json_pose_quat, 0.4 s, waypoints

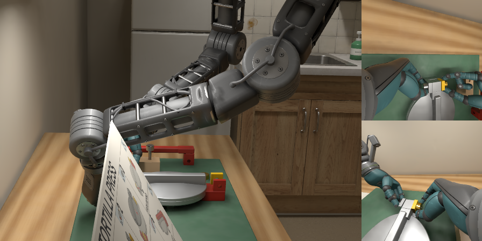R 391 -38 51, 17 65 -74, 95 -31 -5, 9, tips 15 28 124, 15 62 125, 6 43 64, -10 42 57. L 417 36 46, -80 -44 -41, -52 16 84, 6, tips 15 -31 124, 16 -59 125, 7 -44 68, -10 -41 60. Base. Camera 742 1114 496, -38 -89 -25, -92 38 4
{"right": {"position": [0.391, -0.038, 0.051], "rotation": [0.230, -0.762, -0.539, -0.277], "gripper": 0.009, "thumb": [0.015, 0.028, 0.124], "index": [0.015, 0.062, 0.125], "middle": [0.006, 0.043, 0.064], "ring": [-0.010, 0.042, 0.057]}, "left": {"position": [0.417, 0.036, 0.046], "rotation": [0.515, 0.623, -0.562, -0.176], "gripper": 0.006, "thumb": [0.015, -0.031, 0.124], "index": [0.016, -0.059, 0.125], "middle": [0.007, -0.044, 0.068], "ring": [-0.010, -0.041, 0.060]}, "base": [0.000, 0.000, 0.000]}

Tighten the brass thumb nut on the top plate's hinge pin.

{"right": {"position": [0.392, -0.038, 0.050], "rotation": [0.366, -0.785, -0.473, -0.163], "gripper": 0.000, "thumb": [0.020, 0.060, 0.112], "index": [0.021, 0.034, 0.113], "middle": [0.006, 0.044, 0.063], "ring": [-0.010, 0.042, 0.056]}, "left": {"position": [0.416, 0.036, 0.048], "rotation": [0.443, 0.615, -0.652, -0.030], "gripper": 0.000, "thumb": [0.018, -0.060, 0.112], "index": [0.021, -0.032, 0.111], "middle": [0.007, -0.044, 0.064], "ring": [-0.010, -0.042, 0.057]}}
